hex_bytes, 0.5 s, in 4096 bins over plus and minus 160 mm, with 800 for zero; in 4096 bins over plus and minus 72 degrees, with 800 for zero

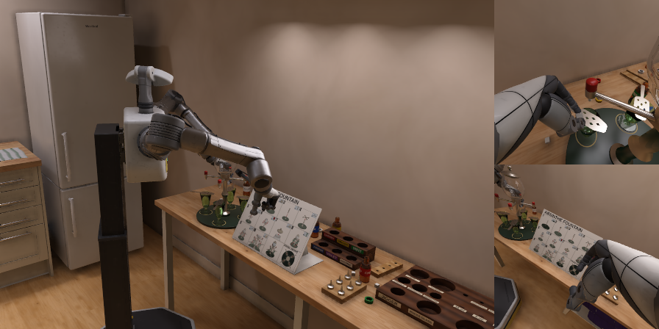R 64 650 1477, -24 95 19, 64 1 76, 20, tips 16 26 122, 17 76 124, 7 47 80, -11 43 71. L -85 817 2275, 25 86 -44, -81 -6 -58, 4, tips 16 -36 134, 17 -62 135, 7 -49 68, -11 -46 60. Base. Camera 1782, 1 30 95, 100 -3 0

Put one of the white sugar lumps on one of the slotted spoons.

7FE800801800800800CF38008008008008008008008008008008008008997E88817F37FC811FFF800800800800800800800800800800800800800800800
